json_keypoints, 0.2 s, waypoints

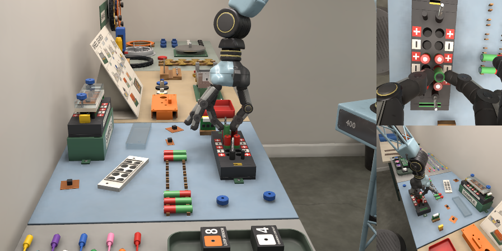R 453 -243 99, 13 21 -97, 94 -34 6, 14, tips 0 -20 176, 30 94 176, 0 18 178, -30 108 170. Camera 1043 862 558, -37 -86 -35, -92 39 0
{"arm": {"points": [437.3, -267.7, 215.1, 437.5, -237.3, 97.8, 469.2, -248.6, 99.8], "thumb": [0.0, -19.5, 175.8], "index": [30.3, 94.4, 176.2], "middle": [0.0, 17.5, 177.7], "ring": [-30.3, 108.2, 170.2]}}

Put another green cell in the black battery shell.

{"arm": {"points": [437.3, -267.8, 207.2, 443.9, -239.6, 90.3, 462.9, -246.4, 91.5], "thumb": [0.0, -14.1, 173.9], "index": [30.3, 94.3, 176.2], "middle": [0.0, 9.4, 174.9], "ring": [-30.3, 108.8, 170.0]}}
